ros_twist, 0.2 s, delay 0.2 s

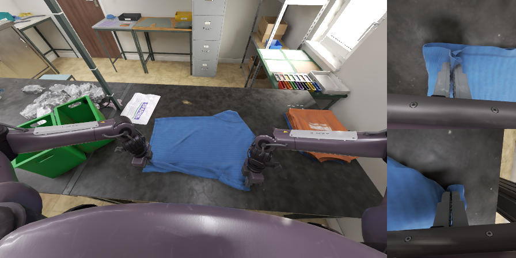R 297 -245 25, -34 0 -94, -94 0 34, 2. L 367 262 38, -1 0 -100, 100 0 -1, 4. Base. Head 4 54. Camera 128 5 689, 58 4 -81, 7 -100 0

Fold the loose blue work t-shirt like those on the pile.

right_twist: {linear: {x: -0.009, y: -0.001, z: 0.073}, angular: {x: 0.04, y: 0.01, z: 0.00}}
right_gripper: {position: 0.000}
left_twist: {linear: {x: 0.000, y: 0.000, z: 0.000}, angular: {x: 0.00, y: 0.00, z: 0.00}}
left_gripper: {position: 0.000}
cmd_vel: {linear: {x: 0.000, y: 0.000}, angular: {z: 0.00}}
head: {pan: 0.00, tilt: 0.00}
